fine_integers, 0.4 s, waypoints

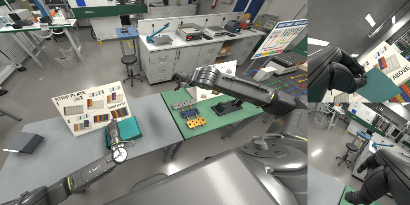R 501 -271 358, 29 22 -93, 96 -6 28, 28, tips 13 11 105, 13 67 105, 5 36 63, -8 34 55, -18 32 50. L 492 97 176, 86 7 -50, -50 -5 -87, 0, tips 12 -34 103, 20 -43 105, 5 -44 104, -8 -36 47, -18 -35 43. Base. Head -19 50. Camera 126 -25 729, 61 -21 -77, -33 -95 0
50116,-27120,35815,21849,21176,5636,2783,1284,1143,10462,1277,6746,10530,507,3625,6270,-837,3410,5521,-1810,3236,5047,49177,9668,17628,-16387,15003,-8715,0,1232,-3406,10347,2005,-4315,10470,528,-4448,10447,-848,-3589,4673,-1820,-3517,4290,0,0,0,-3320,8741

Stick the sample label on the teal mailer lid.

50473,-24757,34841,20578,22425,5200,2090,1284,1643,10462,1277,6246,10530,508,3625,6278,-841,3424,5518,-1789,3235,5049,48916,8004,17593,-16269,15178,-8788,0,1332,-3906,10247,1864,-3961,10361,485,-4183,10259,-894,-3534,4706,-1788,-3517,4297,0,0,0,-3309,8741
